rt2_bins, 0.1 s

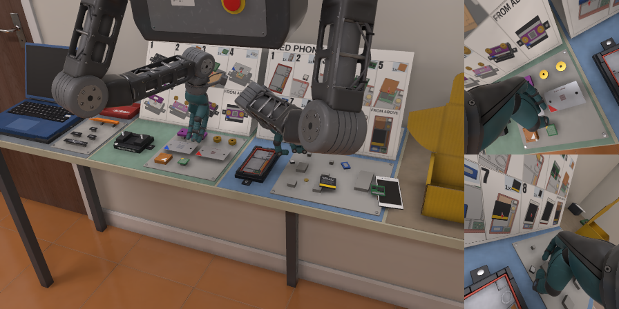R 180 -95 29, 1 -1 -100, 48 -88 1, 12, tips 17 28 106, 18 66 107, 6 43 74, -10 40 66. L 152 191 61, -64 0 -77, -74 -24 62, 15, tips 15 -32 124, 21 -62 126, 4 -62 125, -12 -63 122. Camera -881 -403 743, 77 36 -54, 38 -92 -7

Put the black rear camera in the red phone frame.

0 128 128 126 128 128 128 224 128 128 128 128 128 128 128 128 128 128 128 128 128 129 127 129 127 128 215 128 128 128 128 128 128 128 128 128 128 128 128
